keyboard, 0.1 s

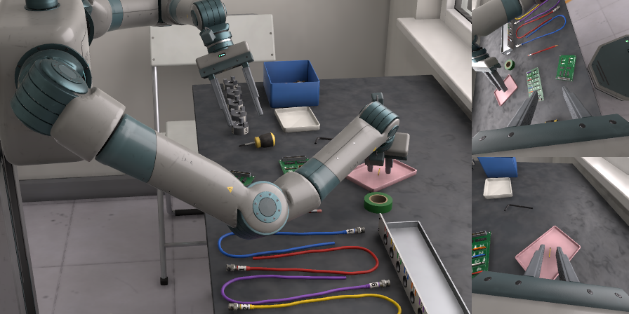R 330 874 1642, 17 74 65, 97 0 -26, 30. L 11 770 1707, 32 84 -44, -94 33 -5, 64. Camera 902, -1 46 89, 100 1 0

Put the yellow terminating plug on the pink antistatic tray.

R> a3 r15 s7 k1 e1
